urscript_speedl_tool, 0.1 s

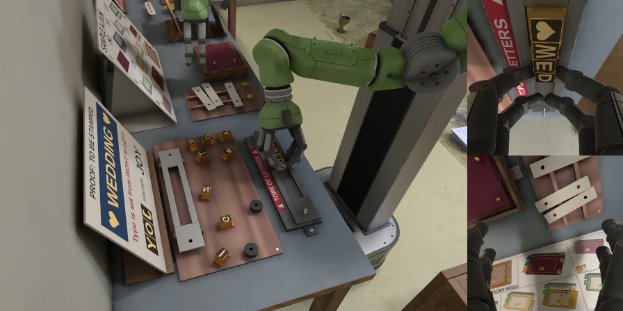R -92 484 878, 0 100 0, -2 0 -100, 126, tips 18 -74 147, 18 74 147, -18 74 147, -18 -74 147. L 125 596 545, 13 89 -43, 96 0 28, 19, tips 18 17 146, 18 -18 146, -18 -9 143, -18 7 143. Base. Camera 633, 1 72 69, 100 -1 0

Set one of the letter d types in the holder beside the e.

speedl(in_tool([0.000, 0.000, 0.000, 0.00, 0.00, 0.00]), a=5) # right
rq_move(0) # right
set_thumb([0.000, 0.000, 0.000]) # right
set_index([0.000, 0.000, 0.000]) # right
set_middle([0.000, 0.000, 0.000]) # right
set_ring([0.000, 0.000, 0.000]) # right
speedl(in_tool([-0.027, -0.008, -0.063, 0.00, 0.00, 0.00]), a=5) # left
rq_move(188) # left
set_thumb([0.000, 0.036, -0.001]) # left
set_index([0.000, -0.036, 0.003]) # left
set_middle([0.000, -0.055, 0.010]) # left
set_ring([0.000, 0.060, 0.010]) # left
set_base([0.000, 0.000, 0.00])
